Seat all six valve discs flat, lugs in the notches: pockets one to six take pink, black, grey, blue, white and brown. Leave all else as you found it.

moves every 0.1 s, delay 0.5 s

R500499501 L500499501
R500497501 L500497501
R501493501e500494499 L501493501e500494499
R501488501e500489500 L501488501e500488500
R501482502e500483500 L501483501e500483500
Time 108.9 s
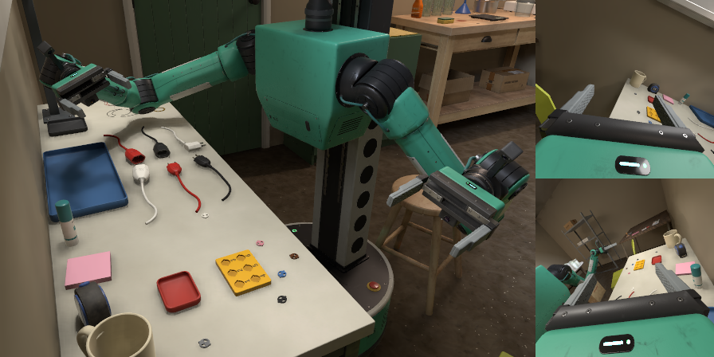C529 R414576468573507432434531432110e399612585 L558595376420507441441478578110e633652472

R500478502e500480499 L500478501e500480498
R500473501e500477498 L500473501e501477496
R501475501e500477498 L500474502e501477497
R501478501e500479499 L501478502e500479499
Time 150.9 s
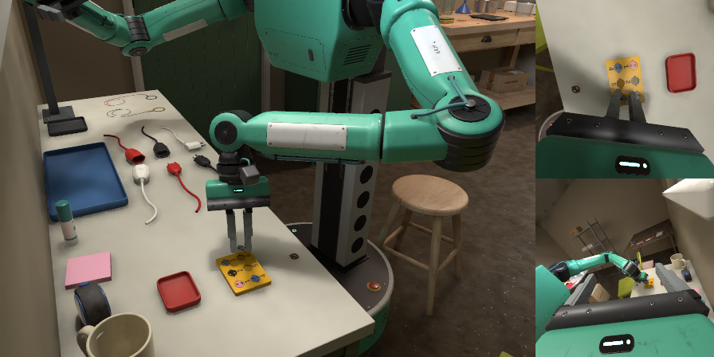C529 R414529468573507432434532432110e399564585 L491628396505595468401500483015e579565399

hold
hold
hold
hold
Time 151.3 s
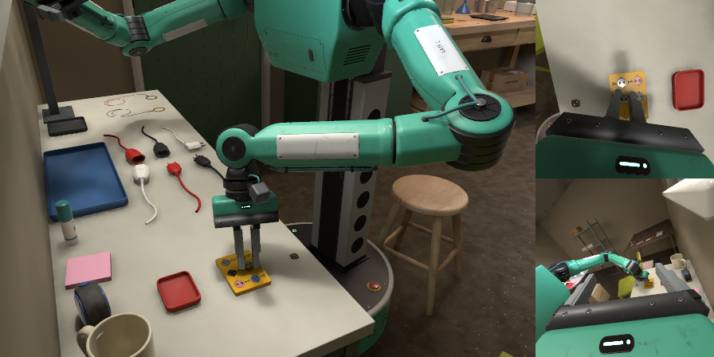C529 R413529467573507432434532432110e399564585 L492630394506595468402500482015e581565399

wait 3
L499498502
hold
L500499501
hold
hold
L501502501500499500500
L500504501
L499504501
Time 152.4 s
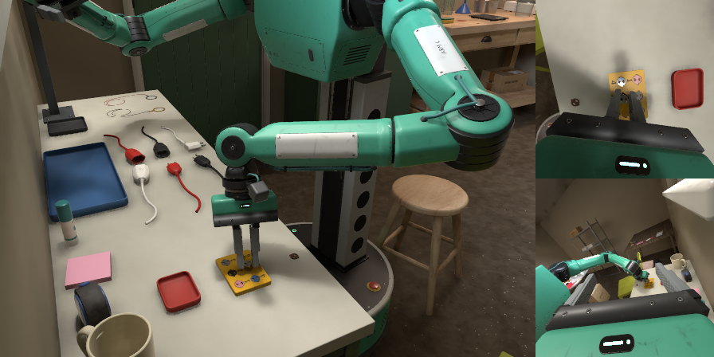C529 R413529468573507432434532432110e399564585 L491630394506595468402500482015e580566399

L500502501
hold
L501500501
hold
hold
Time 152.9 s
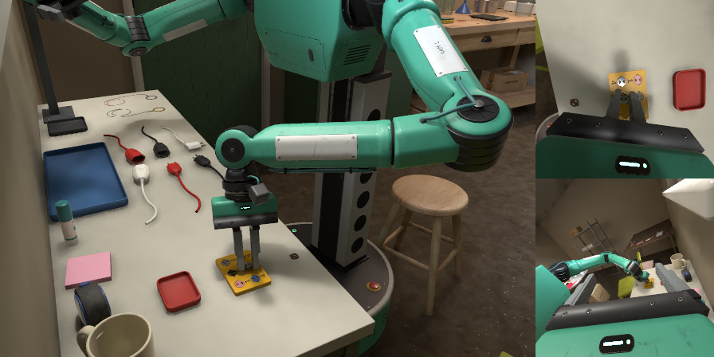C529 R413529468573507432434532432110e399564585 L491632394506595469402500482015e580566400

hold
L501498500
L502497500
L501499500
L501501501
L500501501
hold
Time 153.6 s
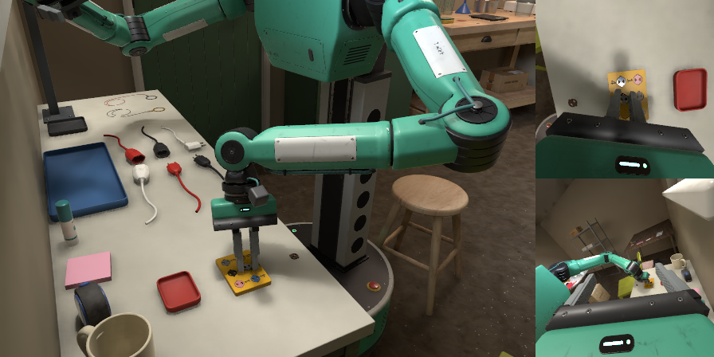C529 R413529468573507432434532432110e399564585 L491632395506595468402500482015e580566400

hold
hold
hold
L501500501500500500503
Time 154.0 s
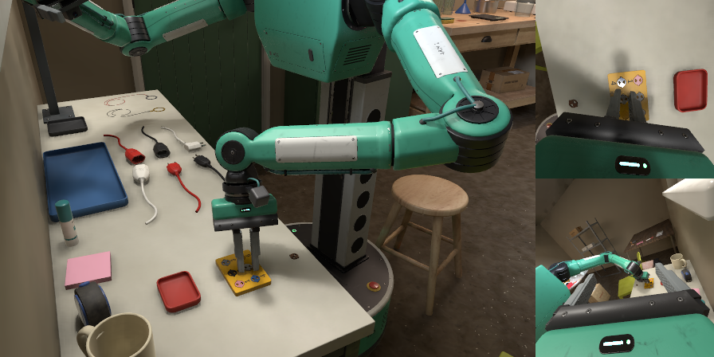C529 R414529468573507432434531432110e399564585 L491632394506595468402500481015e580566400

hold
hold
hold
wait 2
L506491503500497500500
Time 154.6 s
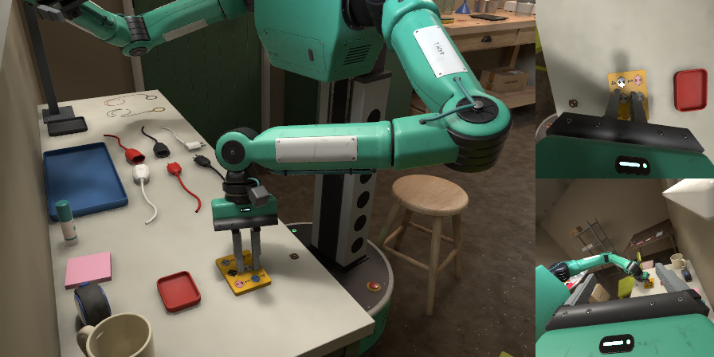C529 R413529468573507432434532432110e399564585 L491632394506595468402500482018e580566400

L513482507500493500506
L525480513500487500500
L537485519500482500500
L541497521500481500500e524493502
L538508520500482499500e521496503
L526514514500487499500
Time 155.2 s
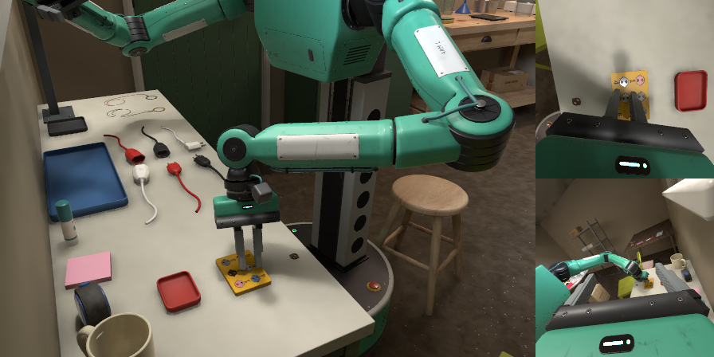C529 R413529467573507432434532432110e399564585 L494628396507595469403500476024e582565399

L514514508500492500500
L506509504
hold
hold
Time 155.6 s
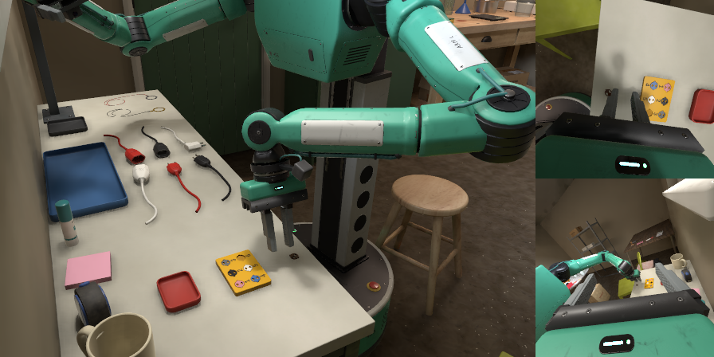C529 R414529468573507432434531432110e399564585 L510627404515595472413499451024e593562400

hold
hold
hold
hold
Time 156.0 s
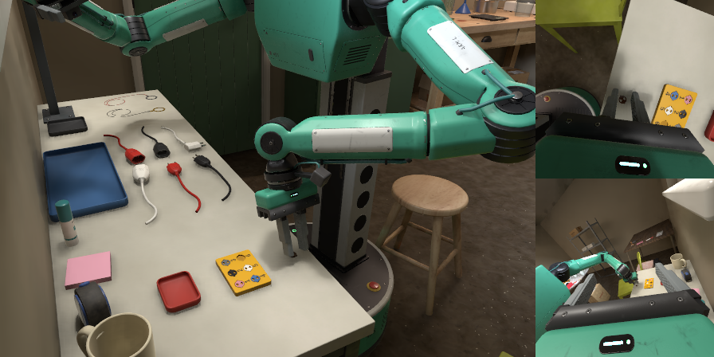C529 R413529467573507432434532432110e399564585 L514631406517595473416499445024e595563401

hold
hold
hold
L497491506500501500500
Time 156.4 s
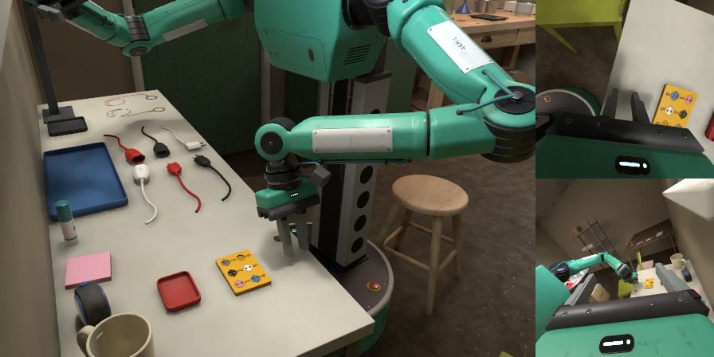C529 R414529467573507432434532432110e399564585 L514631406517595473416500445024e595563401

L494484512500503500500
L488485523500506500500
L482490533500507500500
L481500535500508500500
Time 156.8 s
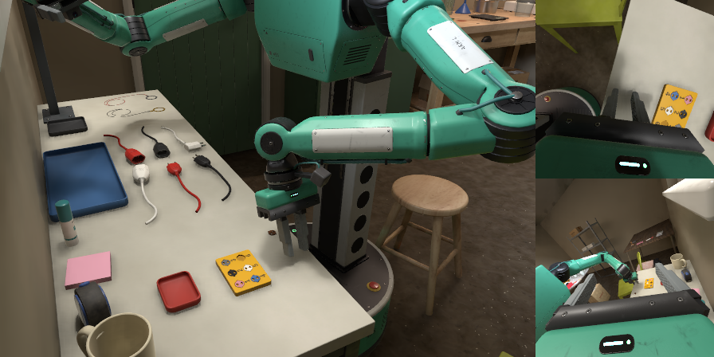C529 R414529467573507432434532432110e399564585 L514631406517595473416500445024e595563401

L483508531500507500500
L489512522500505500500
L495512512500503500500
L499508505
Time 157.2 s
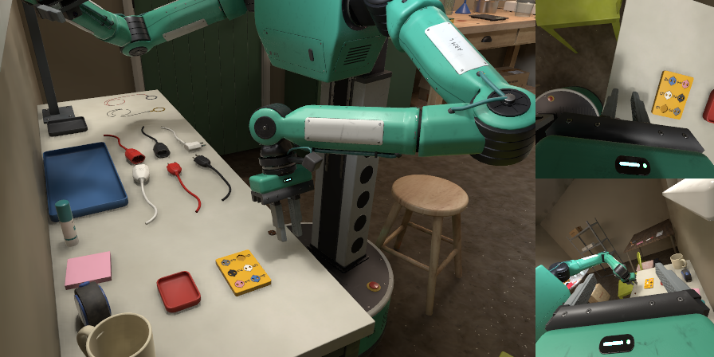C529 R414529468573507432434531432110e399564585 L509625415515595472412500452024e589566401

hold
hold
hold
hold
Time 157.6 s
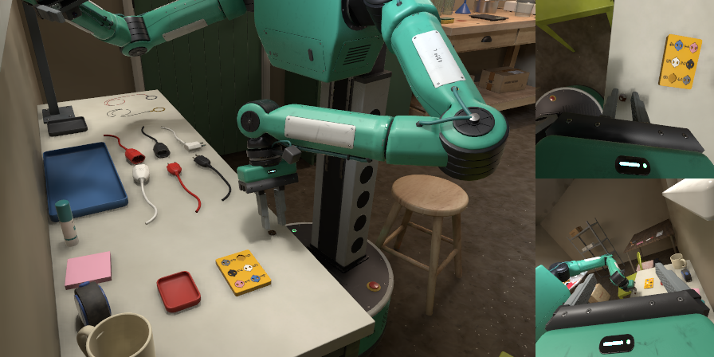C529 R413529468573507432434532432110e399564585 L503631425513595471409500459024e581572402

L501503500
L501506500
L501506501
L500505501e497499499
L500504501
L501503500
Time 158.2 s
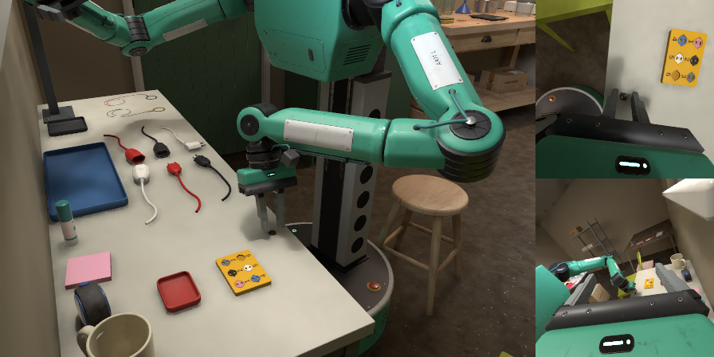C529 R413529468573507432434532432110e399564585 L503631425513595471409500459024e581573402

hold
hold
hold
hold
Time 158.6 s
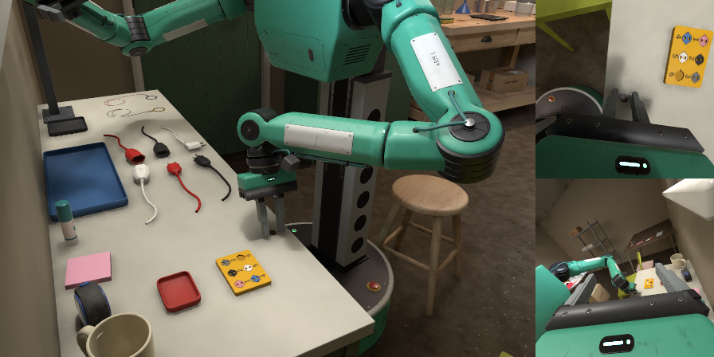C529 R413529468573507432434532432110e399564585 L503634425513595471409500459024e581573402

hold
L501502501500500500490
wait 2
L501502500500500499497
hold
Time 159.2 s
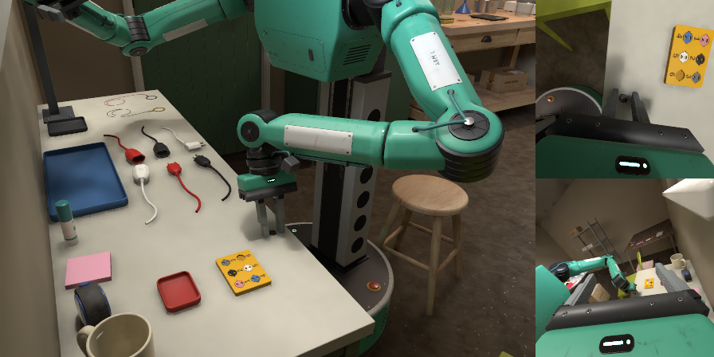C529 R413529468573507432434532432110e399564585 L503634425512595471409499459023e581573402

hold
hold
hold
L499493498501503500500
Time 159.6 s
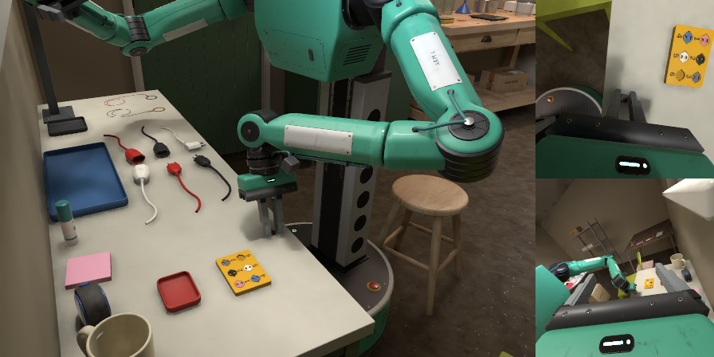C529 R413529468573507432434531432110e399564585 L503634425513595471409500459015e581573402

L496484494501507500500
L490478485500513500500
L483478477500519500500
L478485470500523501500
L476493466500524501500
L477502468499523500500
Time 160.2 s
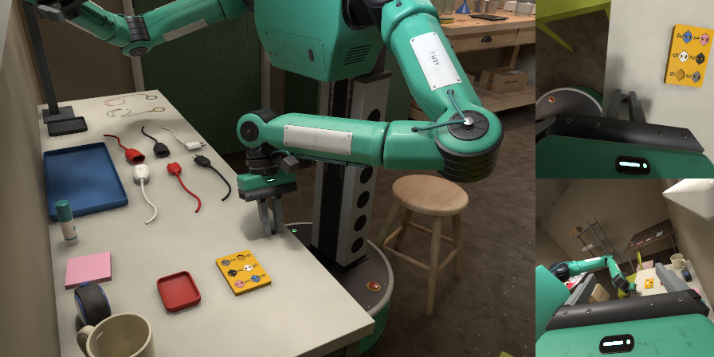C529 R413529467573507432434532432110e399564585 L502631423511595471407500464015e581571402

L480509474499521500500
L487511484500515501500
L494511493500509501500
L498507498
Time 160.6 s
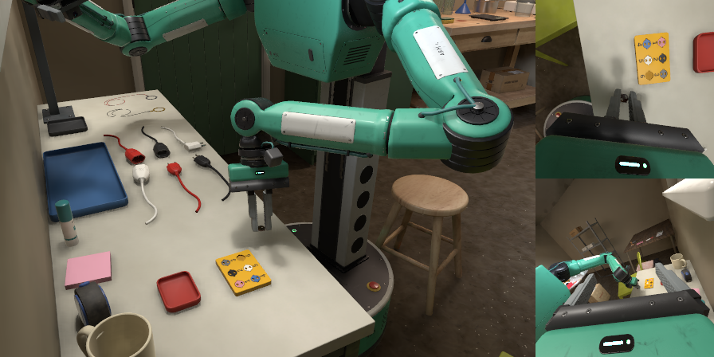C529 R413529468573507432434531432110e399564585 L495625413503595469400500491015e581565399

L500501500500502501500
L500499501
hold
hold
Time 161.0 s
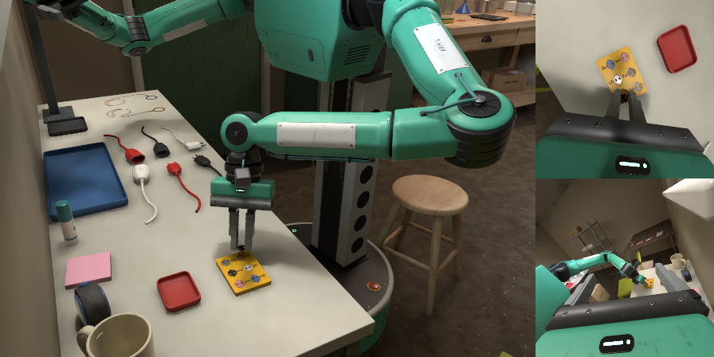C529 R413529467573507432434532432110e399564585 L487629402494595469402500519015e581564399

hold
hold
L501502500
L502504500
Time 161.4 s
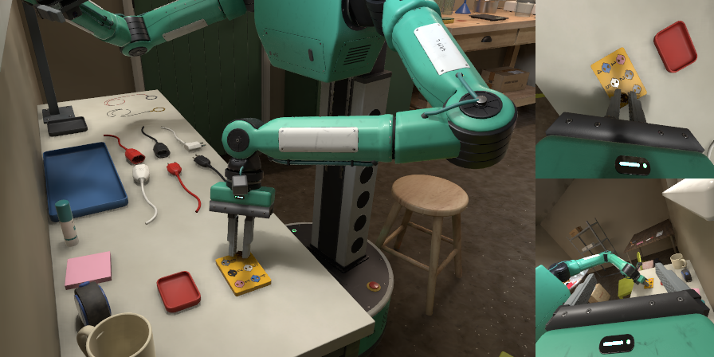C529 R413529468573507432434532432110e399564585 L487630402493595469402500521015e581564399

L502504500
L501503500
hold
hold
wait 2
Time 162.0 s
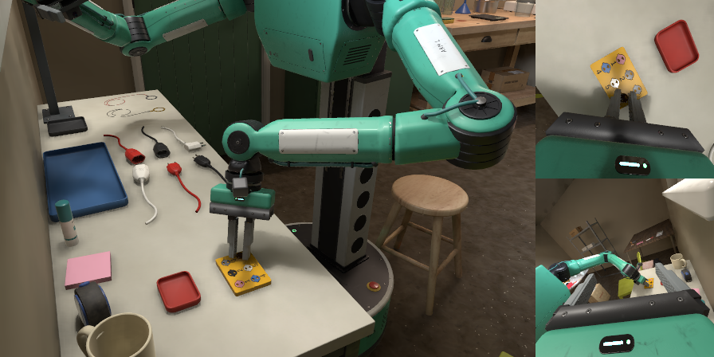C529 R413529468573507432434532432110e399564585 L487631402493595469402500521015e581565399

hold
L500499501
hold
hold
hold
L501499501500500500503
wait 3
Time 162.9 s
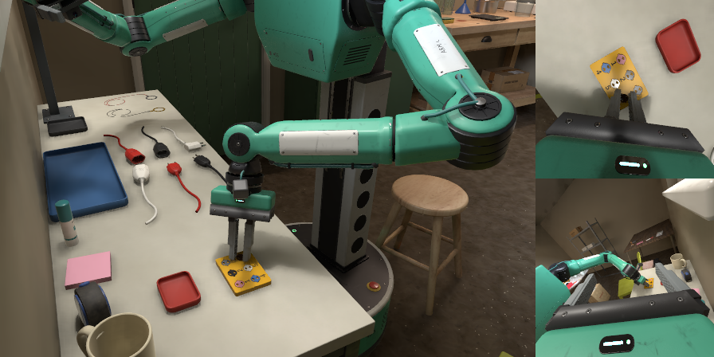C529 R413529468573507432434532432110e399564585 L487632402493595469402500521015e581565399

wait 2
L500494500
L501488501500499500527
L503478504
L506469507499500500540
L510462511499500500530
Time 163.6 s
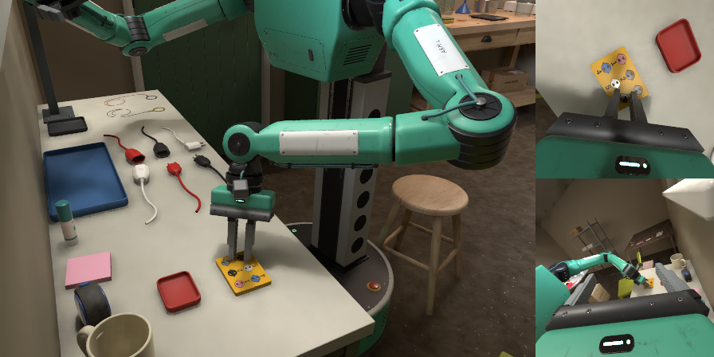C529 R413529468573507432434532432110e399564585 L487632402493595469402500521018e581565399

L513460514500500500536
L514465515
L513471515500500499514
L511480512
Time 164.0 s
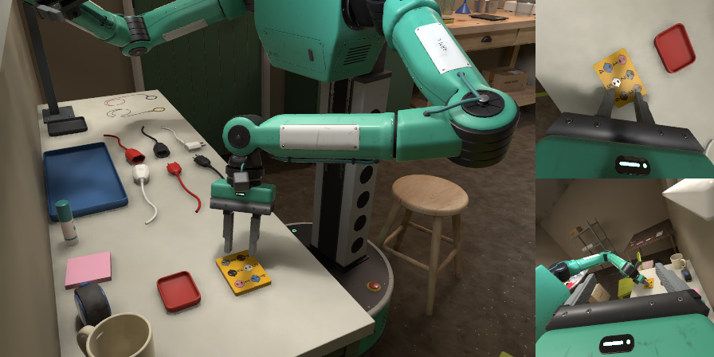C529 R413529467573507432434532432110e399564585 L488625403493595469402500520055e583562398

L507488508
L504494504
hold
hold
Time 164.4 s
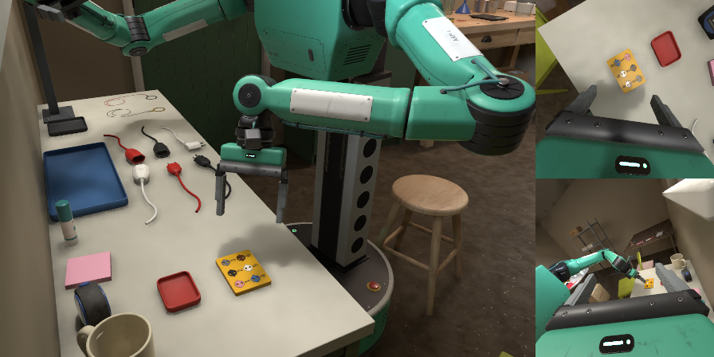C529 R414529468573507432434531432110e399564585 L493609409493595469402499521109e586557397

hold
hold
hold
hold
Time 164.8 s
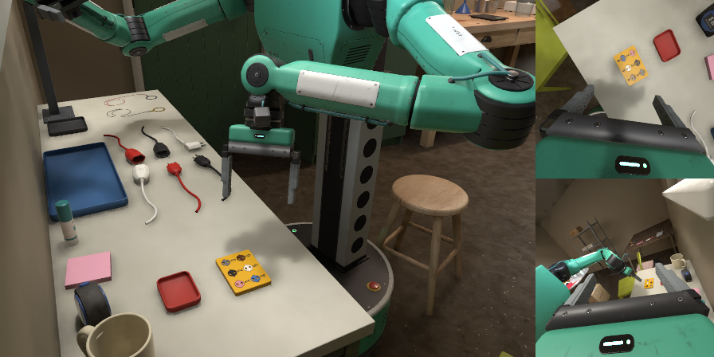C529 R413529468573507432434532432110e399564585 L496605411494595469402500520110e587556397

hold
hold
hold
hold
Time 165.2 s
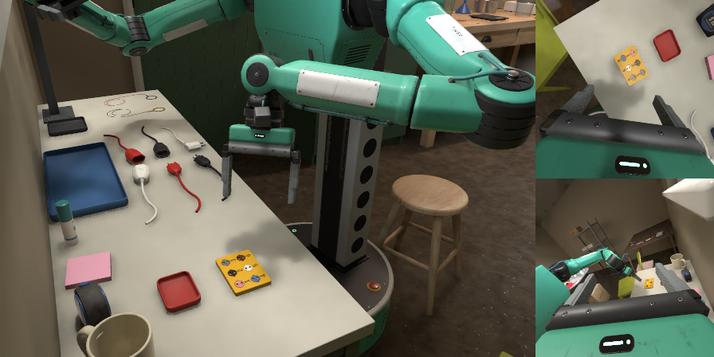C529 R413529468573507432434532432110e399564585 L496605411494595469402500520110e587556397

hold
hold
hold
hold
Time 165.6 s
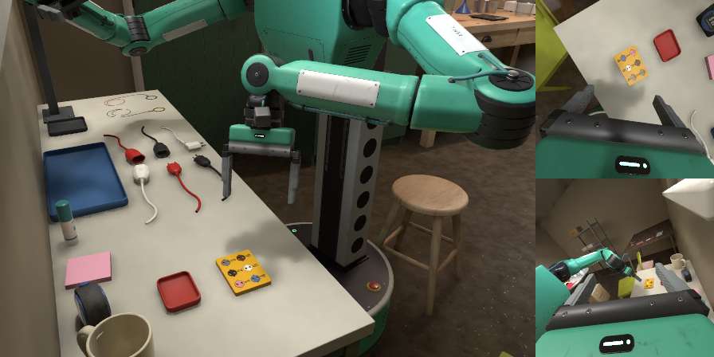C529 R413529468573507432434532432110e399564585 L496605411494595469402500520110e587556397

done
